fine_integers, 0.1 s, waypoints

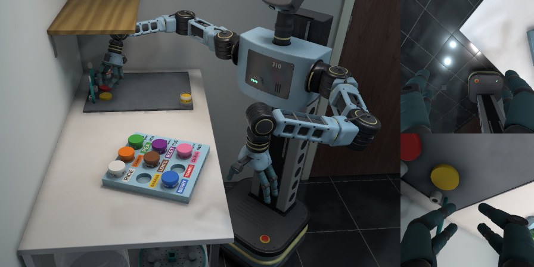R 417 -593 918, 47 14 -87, -27 96 1, 33, tips 19 -25 131, 19 25 131, -19 25 131, -19 -25 131. L 532 237 949, 0 0 -100, 0 -100 0, 112, tips 19 66 131, 19 -66 131, -19 -66 131, -19 66 131. Base. Camera 1218 634 1676, -61 -53 -58, -67 74 2
41655,-59308,91766,-3512,26109,1052,3316,1890,-2465,13130,1857,2471,13130,-1857,2495,13100,-1857,-2454,13129,53155,23657,94914,-31405,-1,22,11170,1857,6612,13103,1857,-6615,13101,-1857,-6614,13101,-1857,6615,13100,0,0,0

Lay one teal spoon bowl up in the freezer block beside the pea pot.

42948,-64742,92404,-4410,25023,1377,3328,1889,-2460,13133,1857,2507,13137,-1857,2529,13107,-1857,-2489,13136,53214,23674,94845,-31408,-1,16,11170,1857,6612,13103,1857,-6615,13100,-1857,-6614,13101,-1857,6616,13100,16,0,-1
